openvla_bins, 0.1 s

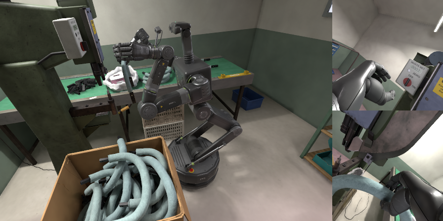R -300 -337 1107, -24 84 50, -95 -8 -31, 26, tips 16 25 124, 22 65 125, 4 66 124, -12 67 121, -28 64 109. L -218 -279 721, -97 0 23, 23 -21 95, 32, tips 15 -24 124, 21 -70 125, 4 -70 125, -13 -71 121, -28 -72 109. Base. Camera 1494, -7 -82 -57

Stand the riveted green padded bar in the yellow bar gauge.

128 128 128 128 128 128 29 128 128 128 128 128 128 128 128 128 128 128 128 128 128 128 132 133 126 117 138 133 84 128 128 128 128 128 128 128 128 128 128 128 128 128 128 128 128 128 128
